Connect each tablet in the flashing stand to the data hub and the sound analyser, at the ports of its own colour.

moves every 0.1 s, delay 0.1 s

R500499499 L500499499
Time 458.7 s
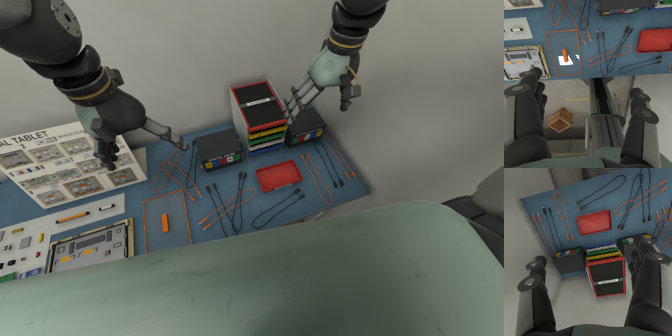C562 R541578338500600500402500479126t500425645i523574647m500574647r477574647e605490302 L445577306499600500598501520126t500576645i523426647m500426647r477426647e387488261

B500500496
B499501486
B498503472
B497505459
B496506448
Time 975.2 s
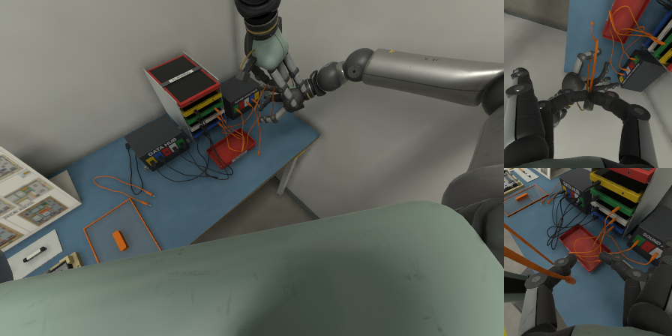C562 R510614371418557496495500600033t500474645i523602629m500525647r477598633e617548316 L512574357517596524420500560000t500510629i523411640m500494632r477412641e437493297

hold
hold
hold
hold
hold
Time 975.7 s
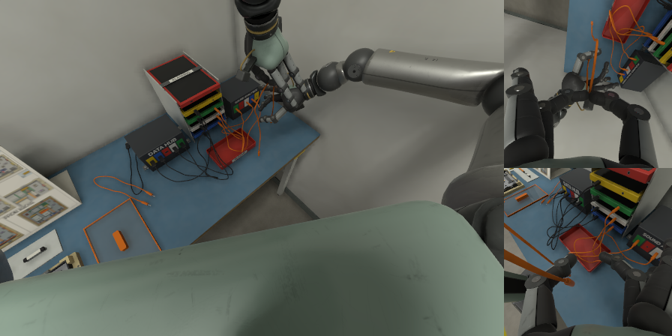C562 R510614371418557496495500600033t500474645i523602629m500525647r477598633e617548316 L512574357517596524420500559000t500510629i523411640m500494632r477412641e437493297

R501498499503499503500
R502498501505498508500
R503498502506498510500e504506497
R503498502506498511500
R503498501506498512500
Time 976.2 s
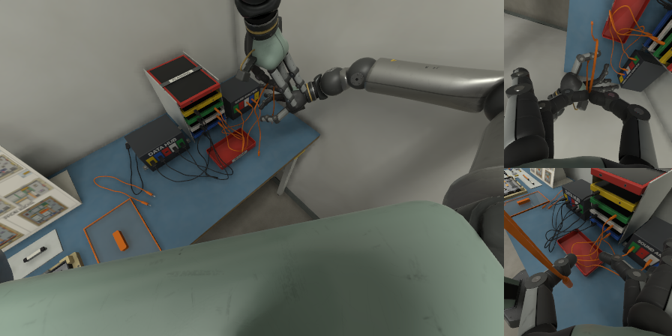C562 R511613372412548497493492599033t500474645i523602629m500525647r477598633e619550314 L512574357517596524420500560000t500510629i523411640m500494632r477412641e437493297

R503499501507499512500
R502498502507499511500
R502498502506499511500
R502498501506499510500
R502499500505500508500
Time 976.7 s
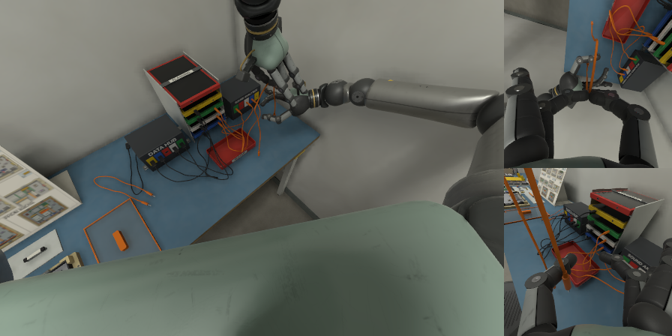C562 R513612374404528500494480598033t500474645i523602629m500525647r477598633e621556312 L512574357517596524420500560000t500510629i523411640m500494632r477412641e437493297

R500498500503500505500
hold
R499499499
hold
hold
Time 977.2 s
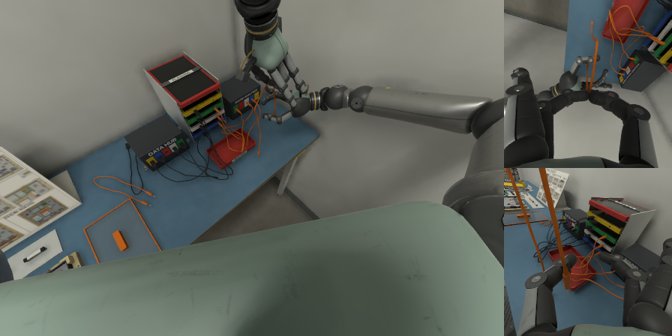C562 R513612374402522500495476597033t500474645i523602629m500525647r477598633e621559311 L512574357517596524420500560000t500510629i523411640m500494632r477412641e437493297

hold
R499499498
hold
hold
R500499498
hold
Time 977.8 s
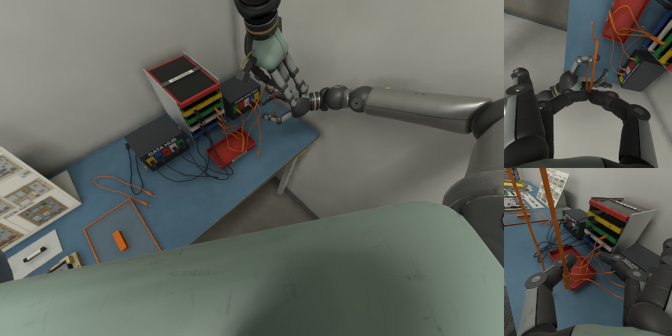C562 R513612374402522500495476597033t500474645i523602629m500525647r477598633e621559311 L512574358517596524420500559000t500510629i523411640m500494632r477412641e437493297

hold
hold
R499500499501500503500
R499500499501499507500
R499501499502499509500
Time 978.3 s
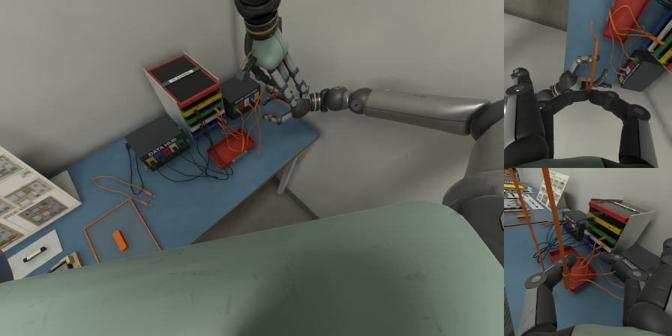C562 R513612374402519500495475597033t500474645i523602629m500525647r477598633e621560311 L512574358517596524420500560000t500510629i523411640m500494632r477412641e437493297

R499500500503499510500
R499501499502499511500
R499501499502499511500
R499501499503499511500
R499500499503499511500
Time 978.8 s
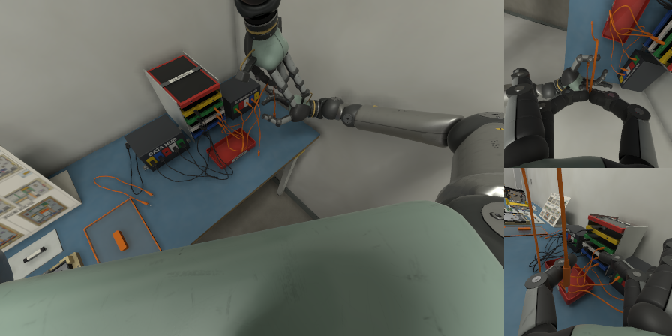C562 R513612374400500498498471596033t500474645i523602629m500525647r477598633e618569310 L512574357517596524420500560000t500510629i523411640m500494632r477412641e437493297

R499501499502499511500
R498501499502500511500
R498500499502500509500
R499500499501500507500
hold
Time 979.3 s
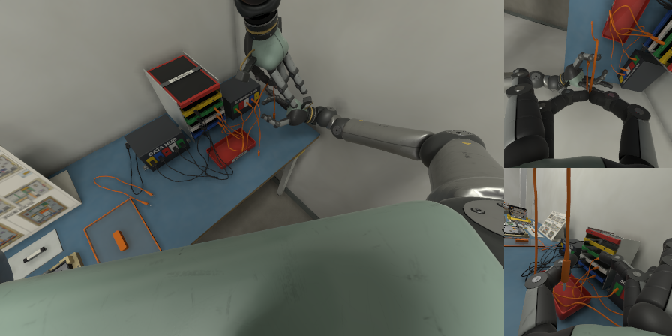C562 R513613375402481497503467594033t500474645i523602629m500525647r477598633e613582309 L512574357517596524420500559000t500510629i523411640m500494632r477412641e437493297

R499499498
R499498498501500500500
hold
R499499499
hold
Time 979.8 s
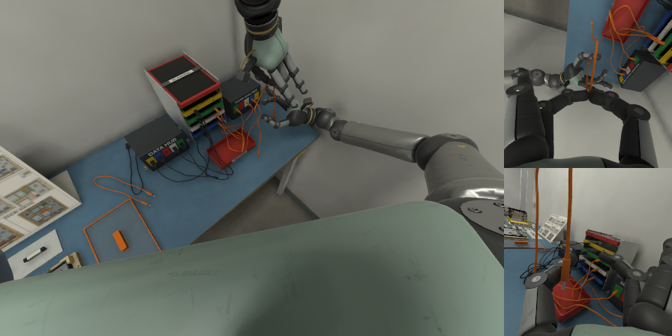C562 R513613374402479497504467594033t500474645i523602629m500525647r477598633e611584309 L512574358517596524420500560000t500510629i523411640m500494632r477412641e437493297

hold
R501500496499500496500
R503501493498501492500
R504502491497502488500
R505502489496502485500
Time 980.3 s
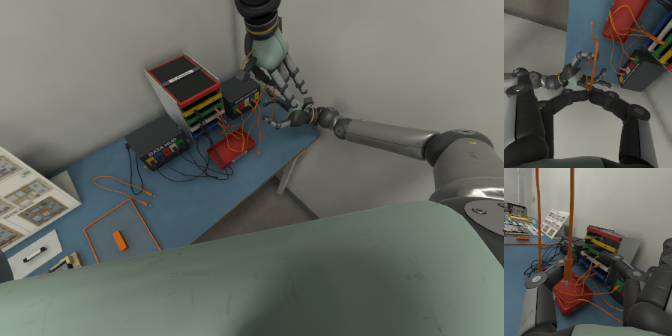C562 R514614373401487498502469595033t500474645i523602629m500525647r477598633e614580308 L512574357517596524420500560000t500510629i523411640m500494632r477412641e437493297

R507501490496502483500e518464498
R507500491495502482500e516465497
R507498493495502482500e514469495
R507497494495502482500e510472497
R506496495495502482500
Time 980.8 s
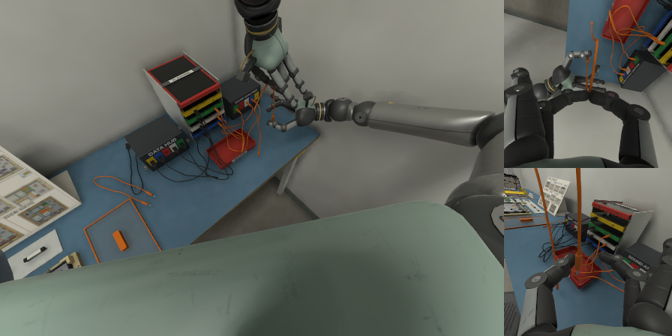C562 R518615369402519502498477597033t500474645i523602629m500525647r477598633e624562306 L512574358517596524420500560000t500510629i523411640m500494632r477412641e437493297

R505494496496502482500
R504493497496502482500
R504493498495502483500
R503493498496502485500
R501494499497502488500
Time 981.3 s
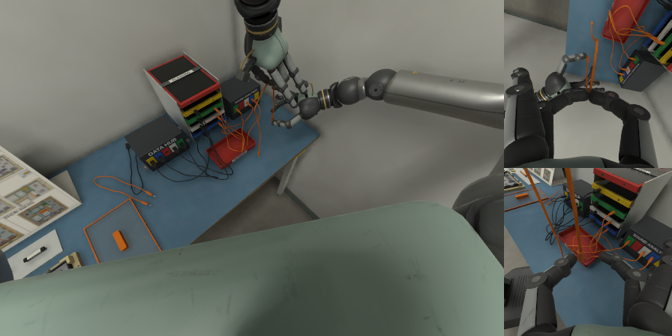C562 R521613368413549503496486599033t500474645i523602629m500525647r477598633e627550305 L512574358517596524420500559000t500510629i523411640m500494632r477412641e437493297

R500495499498501491500
R500496499499500493500
R500497499499500496500
hold
hold
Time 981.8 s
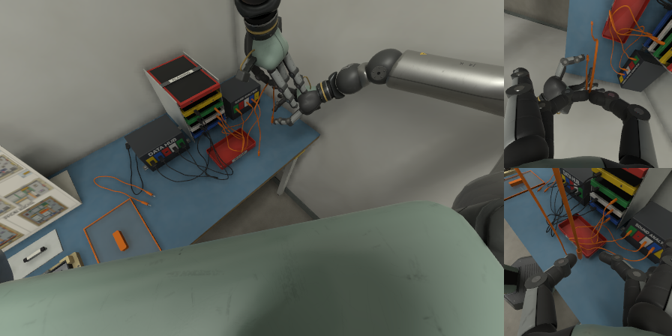C562 R522612368420560503496490599033t500474645i523602629m500525647r477598633e626546307 L512574358517596524420500559000t500510629i523411640m500494632r477412641e437493297

R495500495498500499500
R492501492495500498500
R491501492494500498500
R492501493495499499500
R496501495
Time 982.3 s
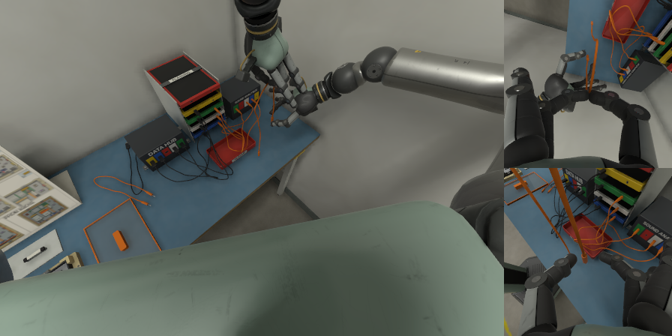C562 R519612366422562499496497600033t500474645i523602629m500525647r477598633e625546309 L512574358517596524420500560000t500510629i523411640m500494632r477412641e437493297

hold
hold
hold
R499497498499500499500t500502500m500497500
R500496498498501500500t500502499m500497499
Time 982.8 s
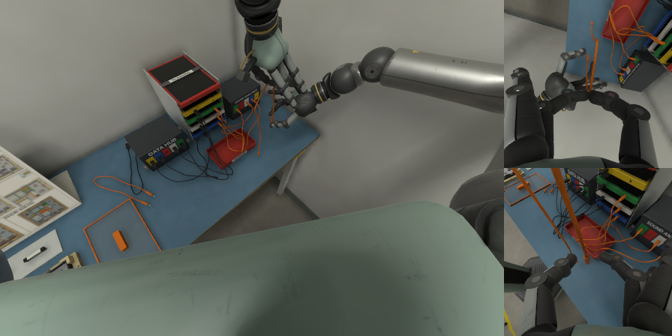C562 R519613365422562497495499600033t500474645i523602629m500525647r477598633e624546309 L512574358517596524420500560000t500510629i523411640m500494632r477412641e437493297

R500497499498500500500t500507498i500498502m500489497r500503498
R500498498499500500500t500503500i500501500m500497500r500504496
Rt500504501m500496501r500504496
R499499499t500503501m500498501
Rt500504500m500496500
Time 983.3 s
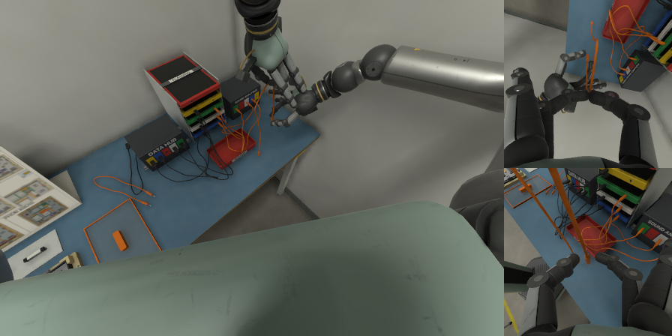C562 R519612364422562496496501600022t500478645i523603629m500518647r477601630e624546309 L512574358517596524420500559000t500510629i523411640m500494632r477412641e437493297

Rt500505500m500495500
Rt500505500m500495500
Rt500505500m500495500
Rt500505500m500495500
Rt500505500m500495500
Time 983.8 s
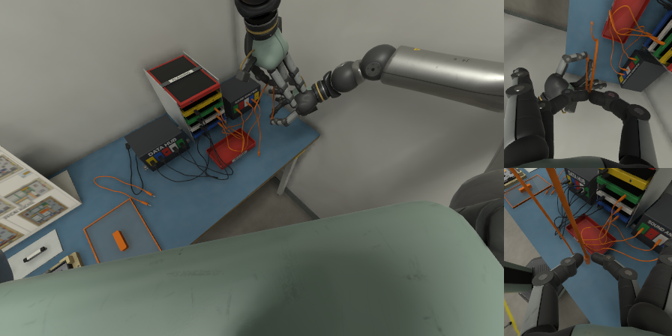C562 R519612365422562496496501600009t500484645i523603629m500512647r477602629e624546309 L512574358517596524420500560000t500510629i523411640m500494632r477412641e437493297

Rt500505500m500495500
Rt500503499i500499501m500495498r500500501
Rt500508496i500496504m500486493r500497503
Rt500513493i500494505m500478488r500494505
Rt500514493i500494505m500478488r500494505
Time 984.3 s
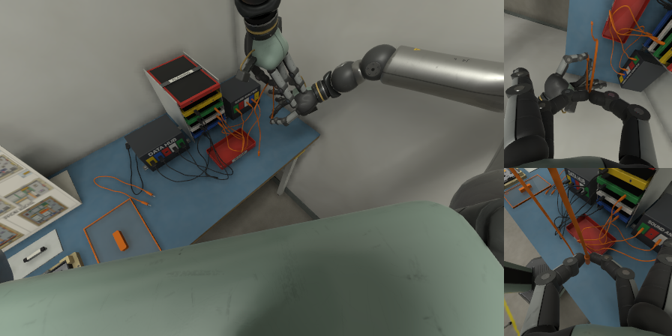C562 R519612365422562496496501600004t500487645i523601630m500509647r477601630e624546309 L512574358517596524420500560000t500510629i523411640m500494632r477412641e437493297

Rt500515493i500494505r500494505
Rt500514494i500494505r500494505
Ri500494505r500493505
Ri500494504r500493505
Ri500496503r500493504
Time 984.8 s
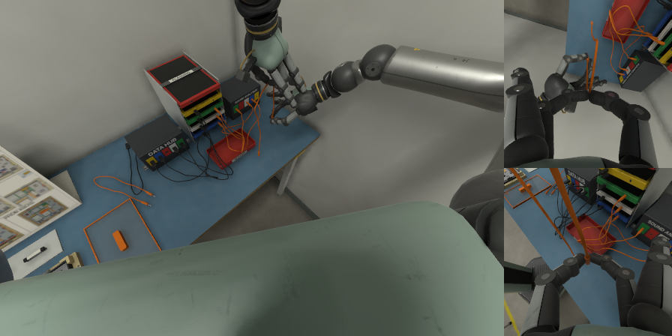C562 R519612365422562496496501600003t500488644i523592638m500509646r477592638e624546309 L512574358517596524420500560000t500510629i523411640m500494632r477412641e437493297

Ri500497502r500493504 L498500498
R499496498i500496502 L494503497
R499493498500500499500i500499501m500478488r500494503 L488507497
R499490498501500498500i500498501 L481511496
R499488497501500497500i500497502r500495502 L476515494500500501500
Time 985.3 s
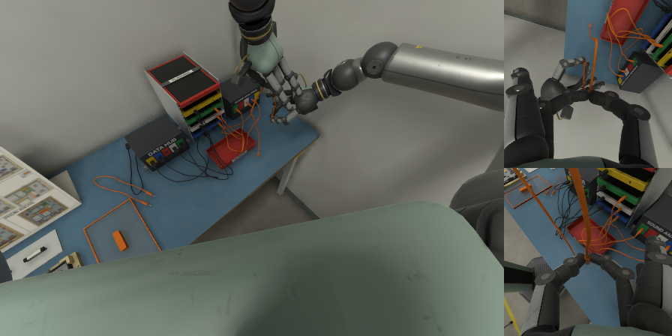C562 R519610364422563496496501600003t500488644i523588641m500509646r477583643e624545309 L508577357517596524420500560000t500510629i523411640m500494632r477412641e435493297

R499485497500500497500i500498501r500496502 L472518494
R499484498500500497500e499489503 L471519494499501501500
R499484498500499497500 L471520494
R500485497500499497500i500498501 L472519494
R500486497500500497500 L473518494t500500498i500497498m500502496r500496497
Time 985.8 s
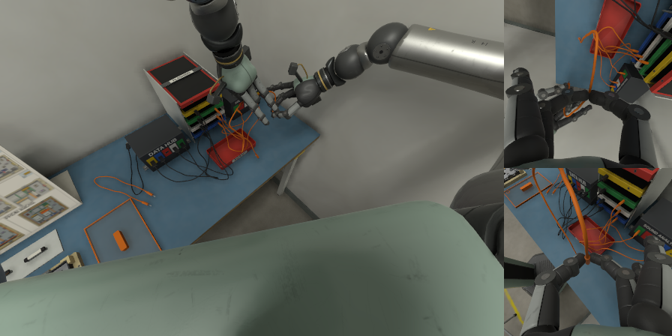C562 R520603364426567496495500600003t500488644i523586642m500509646r477578645e624541309 L494588354516596523420499560000t500510629i523411640m500494632r477412641e422497298

R499487498 L477515495500501500500t500511500i500496497m500488499r500493495e484506497
R499490498501500498500 L483511496t500519501i500489491m500479499r500487490
R499494498i500498501 L489506497t500520501m500478500
R499496498 L494503497t500514501i500490492m500486500
L497500498t500507500i500493494r500493494
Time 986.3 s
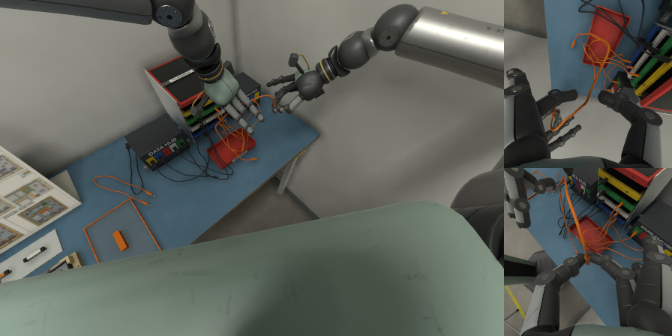C562 R520598364428569497496500600003t500488644i523583643m500509646r477578645e624538309 L485594352516596522421499561032t500526630i523405636m500476631r477402634e414500296

R500499499 L492494497i500494495r500496496
L485489496t500501500i500496496
L477484493t500500499
L472480491
L470479491i500497497
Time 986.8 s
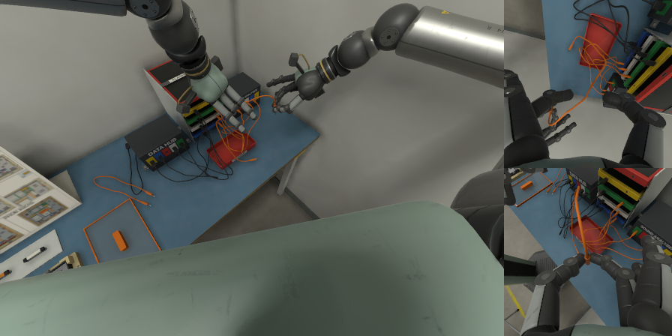C562 R520598363428569497495500600003t500488644i523582643m500509646r477578645e624538309 L477589350516596522421499561040t500530629i523400632m500472631r477398629e408498292

L472481491
L479485493500500501500i500496496
L487490495e495494491
L493494498i500496496
Li500496496
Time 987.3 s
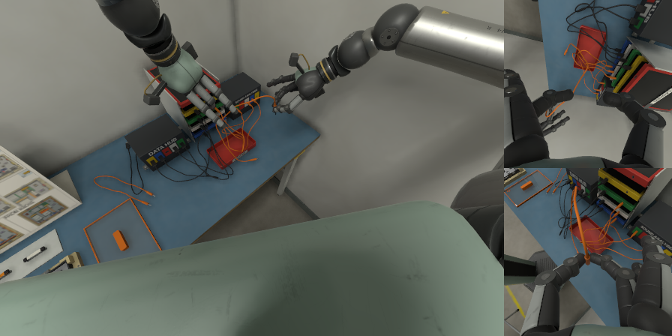C562 R520598364428569497495500600003t500488644i523582643m500509646r477578645e624538309 L466581347516596523421499561040t500530628i523401632m500472631r477398629e399495283

hold
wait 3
Lt500500501
Lt500505507m500494506
Lt500517514m500480514
Lt500533517m500464516
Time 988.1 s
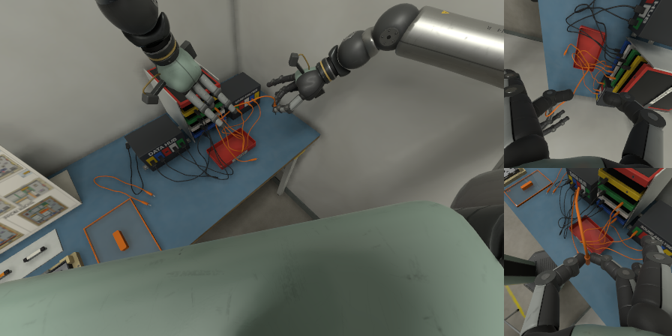C562 R520598364428569497495500600003t500488644i523582643m500509646r477578645e624538309 L466581347516596522421499561042t500531630i523401632m500471632r477398629e399494283

Lt500539511m500461510
Lt500528505
Lt500518498
Lt500508498
hold
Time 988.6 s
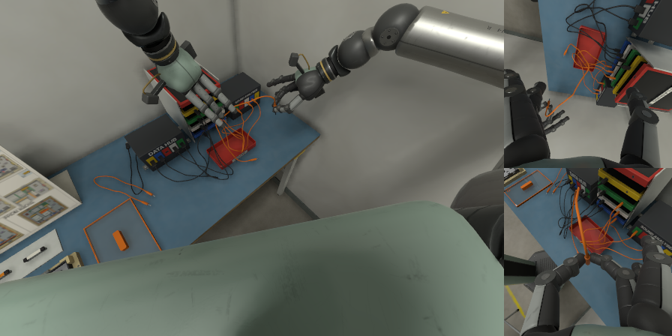C562 R520598364428569497495500600003t500488644i523582643m500509646r477578645e624538309 L466581347516596522421499561126t500572646i523401632m500427647r477398629e399494283

R499498498501499500500 L499500498t500499500i500497497m500501500
R498494497505496500500 L498501496499498498500t500495500m500505500
R497489495511493499500 L498503494498496497500t500491500m500508500
R495483493518488498500 L497505492498493496500t500490500m500510500
R494478492524484498500 L496507490497491494500t500490499m500510499
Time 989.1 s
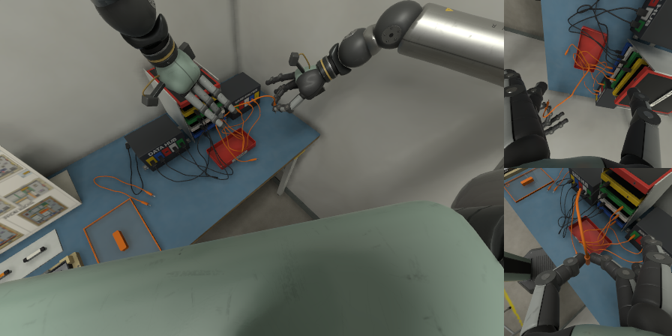C562 R520596363428570498490492599003t500488644i523582644m500509646r477578645e624538308 L466582346517596521419501559121t500570646i523401633m500431647r477398629e397496282

R493473490530480497500e504488493 L495509487496489493500t500492499m500510499
R492470488534476495500e504485493 L495510486495488492500t500493499m500510499
R492467487536474493500 L495511485494487491500t500494500m500511500
R492467488536474492500 L495512485493487491500t500494500m500511500
R491468489535474490500 L495512487492487492500t500493500m500512500
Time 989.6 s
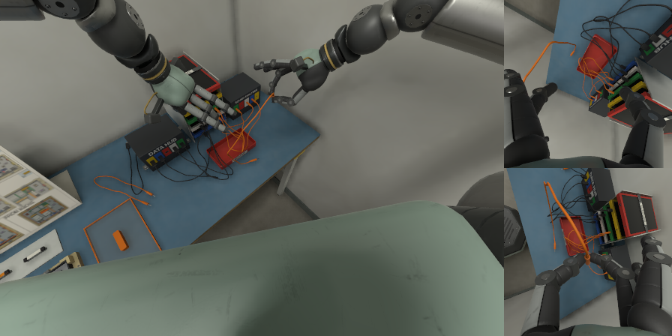C562 R516582358431572512452444567003t500488644i523582644m500509646r477578645e627532305 L464587340526595518410517540094t500558645i523401633m500447646r477398629e388503280

R491468489534474488500 L496512489491485491500t500492500m500512500
R491470490533474487500 L496512493488482490500t500491500m500512500
R489471491533474486500e491478503 L496513497484479489500t500491500m500512500e489519500
R488474494532475486500e490477503 L497513503481475487500t500491500m500512500e491521502
R488477496530476486500 L498514509478471485500t500491500m500511500e492526504
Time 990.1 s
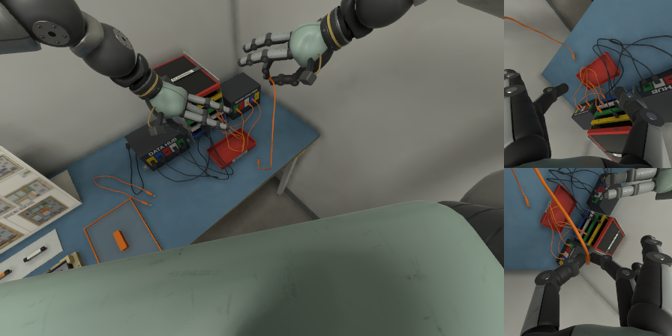C562 R512565353437573527423437493003t500488644i523582644m500509646r477578645e625522304 L463594336539592509408538504067t500549645i523401633m500464646r477398629e380513278

R488482498526480488500 L499513515476470484500t500491500m500505500
R488486500522483490500 L500511519475470485500t500491500m500504500
R489491502517486491500 L502510522474471486500t500490500
R491493503515488491500 L503510524472473487500t500489500
R491494503514490491500 L502509524470475488500t500498500m500503500
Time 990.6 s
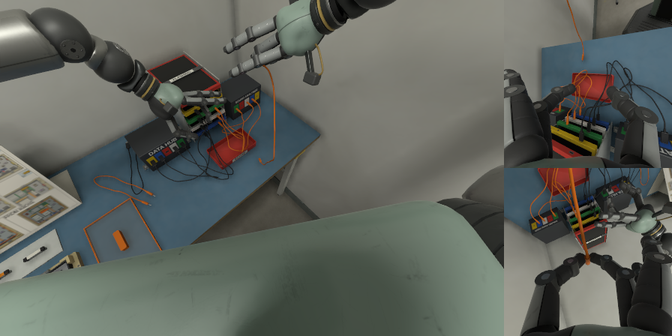C562 R506556354441571538425469441003t500488644i523582644m500509646r477578645e620514307 L463600345562579498438547437045t500537645i523401633m500474646r477398629e378528282

R491495503513490492500 L502509523470477490500t500496499i500498498m500509498r500503503
R491495502511491493500 L502508520473481492500i500496496m500500501r500499500
R493495502509493494500 L503507516477486494500t500497500i500496496m500499501
R495493501506495496500 L506507510483490495500t500496500i500496496m500501500r500501500e515512513
R497491500504497497500 L508509505489493497500t500499500i500495496m500498500r500501500
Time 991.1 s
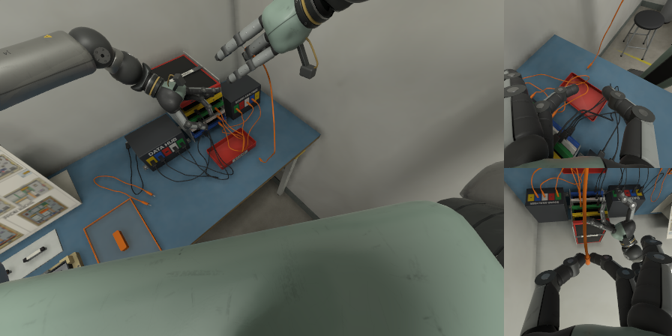C562 R501554356443570544435495424003t500488644i523582644m500509646r477578645e614509309 L465605357577562488476510403036t500531645i523402633m500477647r477397629e384541291

R499489499503498498500 L509509501494496499500t500497500r500499499
R500489498 L510509499r500496496
R500489498 L511509497500500500500r500496496
R500490499 L511509497500500500500r500496496
R500490499e497493498 L511509497r500498498
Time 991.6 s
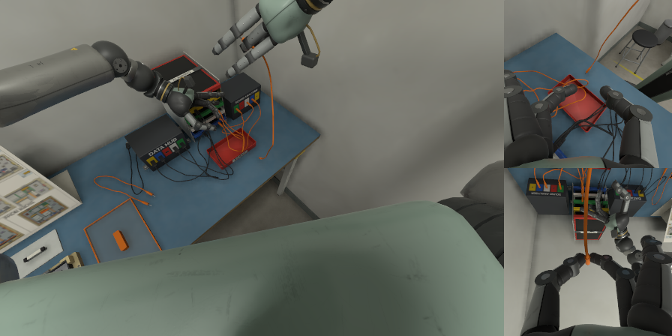C562 R500549356444569545438500422003t500488644i523582644m500509646r477578645e613507309 L470610358580558486483500401034t500527645i523399630m500476647r477401632e388546294

R499489498 L510509497
R499489498 L510509496
R500489498 L511509496r500498498
R500489499 L511508497
R500489499 L510509497r500495496
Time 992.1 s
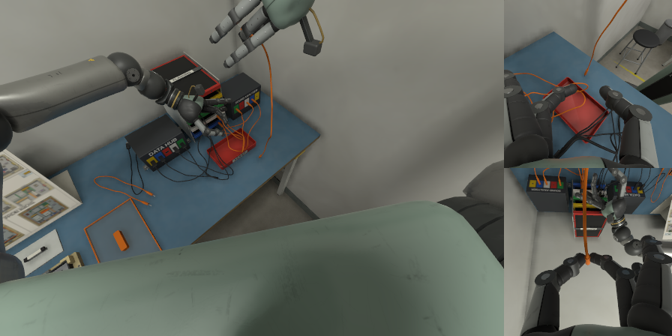C562 R500543356444569545438500422003t500488644i523582644m500509646r477578645e612504308 L476616357580558486483499401034t500527645i523398630m500476647r477402634e390550296

R500489499 L510509497
R500489498 L510509497
R500489498 L510509496
R500489498 L510509496r500498498
R500489499 L511509497
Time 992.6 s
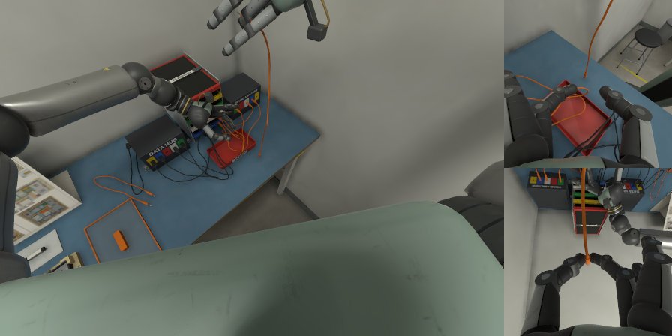C562 R500538356444569545438500422003t500488644i523582644m500509646r477578645e611502307 L482622356580558486483499401034t500527645i523398630m500476647r477399631e392554297

R499489499 L510509497
R499489498 L510509497r500498498
R500488498 L510508497r500497497
R500485498 L507506497
R500481498 L504503498
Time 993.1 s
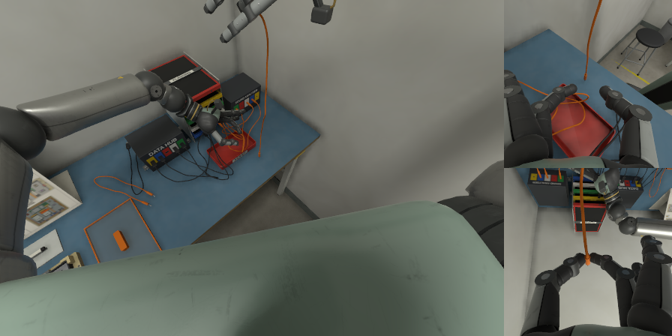C562 R500532356444569545438500422003t500488644i523582644m500509646r477578645e610500306 L487627355580558486483500401034t500527645i523398630m500476647r477400631e395558298

R499477498e494489495 L502501498
R499474499
R499472498
R499472498
R500478499
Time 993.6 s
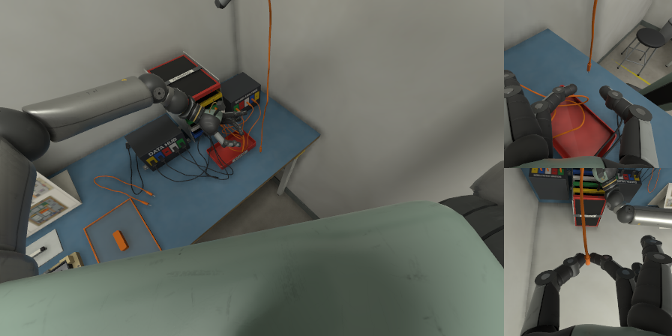C562 R500519356444569545438500422003t500488644i523582644m500509646r477578645e607494304 L489628355580558486483500401034t500527645i523398630m500476647r477399631e395559299

R500484499
R500491499
hold
hold
hold
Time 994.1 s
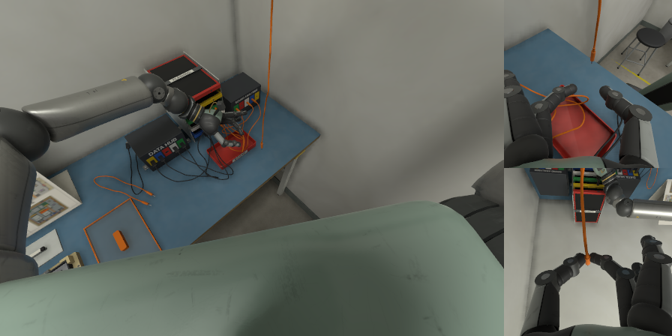C562 R500512356444569545438500422003t500488644i523582644m500509646r477578645e605491303 L488628355580558486483500401034t500527645i523398630m500476647r477399631e395559299

hold
hold
L500498499
hold
hold
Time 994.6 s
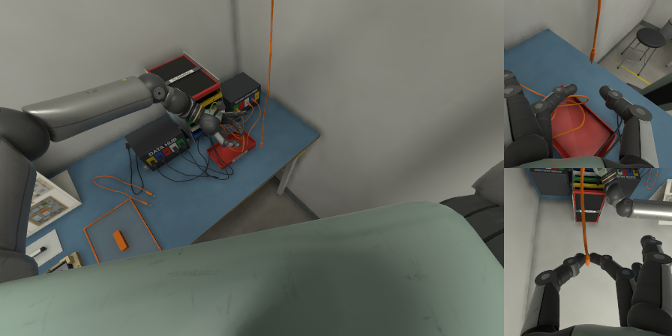C562 R500512356444569545438500422003t500488644i523582644m500509646r477578645e605491303 L489628355580558486483500401034t500527645i523398630m500476647r477399631e395559299

hold
hold
hold
R500492497 L503494497500499500500
R500484496 L506488496
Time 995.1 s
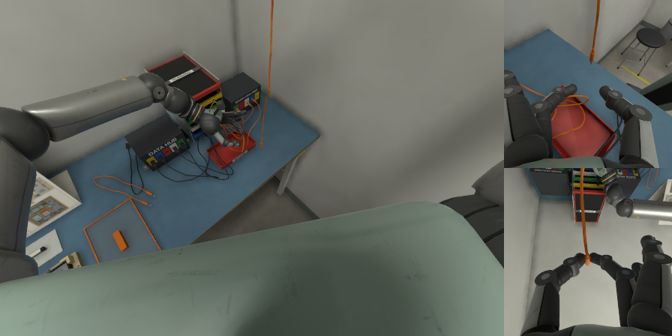C562 R500512356444569545438500422003t500488644i523582644m500509646r477578645e605491303 L489627355580558486483500401034t500527645i523398630m500476647r477399631e395559299

R499480495 L507484495500498500500
R499479495 L508482495e497493497
R499478496 L509483495500498500500e498494499
R500478497501500500500 L512483495500498500500e500496501
R500480497 L516484495500498500500e502498501
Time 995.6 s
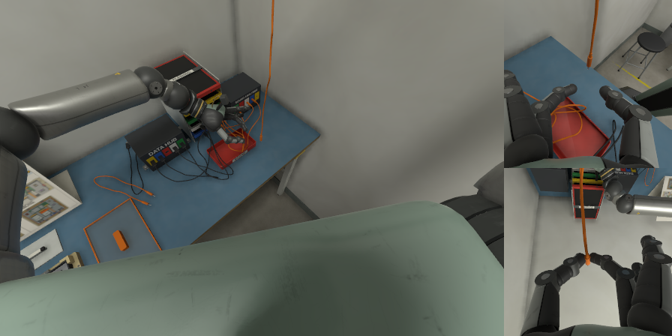C562 R500502355444569545438500422003t500488644i523582644m500509646r477578645e602487300 L493620353580558489486499401034t500527645i523398630m500476647r477399631e393556298

R500483496 L521486494e506499504
R501488497 L524490494500499499500e509501507
R500492498 L524494495
L520498496
L515499497
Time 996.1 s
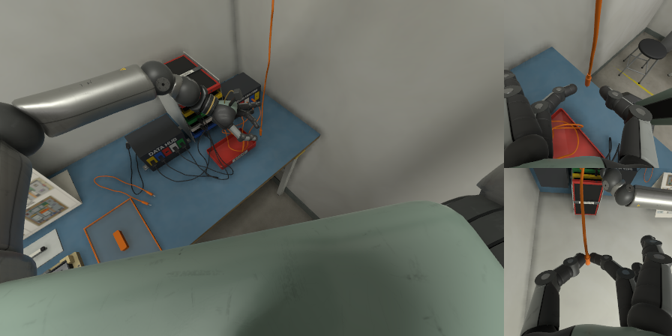C562 R500495354444569545438501422003t500488644i523582644m500509646r477578645e600483298 L504614351581558490489499401034t500527645i523398630m500476647r477399631e396556300

L507499498
hold
hold
hold
R500499498
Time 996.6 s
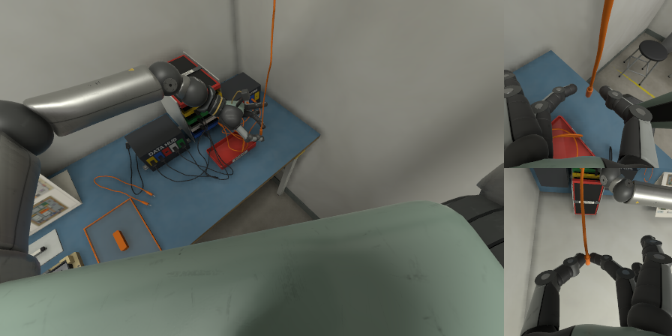C562 R500494354444569545438501422003t500488644i523582644m500509646r477578645e599483298 L508614351581558491489499401034t500527645i523398630m500476647r477399631e398557301

Lt500499500m500502500r500498498
L498496499t500498500m500501500
L497493499t500497499i500500499m500506498r500499499
L498494499t500499500i500499499m500501500r500497498
L499497498t500497500m500504500
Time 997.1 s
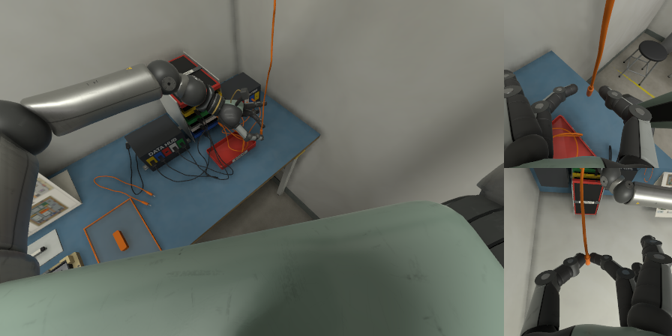C562 R500494354444569545438501422003t500488644i523582644m500509646r477578645e599483298 L507612351581558491489499401031t500526645i523399630m500477646r477400632e397556300

Lt500496501m500503501
hold
Lt500496500m500504500
Lt500495500m500505500
Lt500495500m500505500
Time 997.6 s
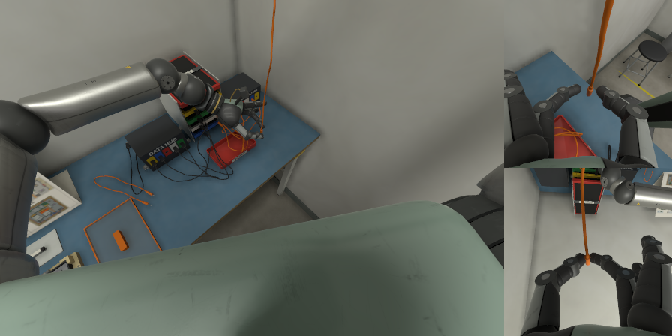C562 R500494354444569545438501422003t500488644i523582644m500509646r477578645e599483298 L507612350581558491489499401022t500522645i523399631m500482647r477398629e397556300

Lt500495500m500505500
Lt500495500m500505500
Lt500495500m500505500
Lt500495500m500505500
Lt500495500m500505500
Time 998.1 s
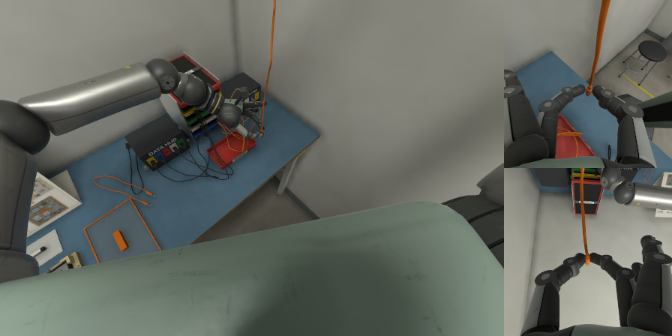C562 R500494354444569545438501422003t500488644i523582644m500509646r477578645e599483298 L507612350581558491489499401008t500515645i523399631m500489647r477398629e397556300

Lt500497499m500505498
Lt500492496i500501501m500514493r500505504
Lt500487493i500504503m500521488r500506505
Lt500486493i500507506m500522488r500506505
Lt500485493i500507506r500506505
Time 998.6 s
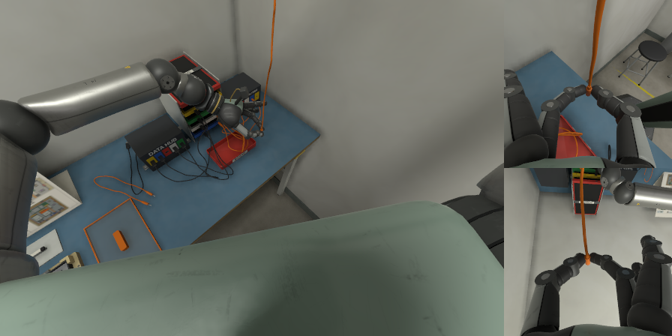C562 R500494354444569545438501422003t500488644i523582644m500509646r477578645e599483298 L507612350581558491489499401004t500513645i523401632m500491646r477401632e397556300

L500499499t500486494i500506505r500506505
Li500506504r500507505
Lr500507504
R500500499 Lr500507504
R502506501 L498496498501500502500i500504502r500507504
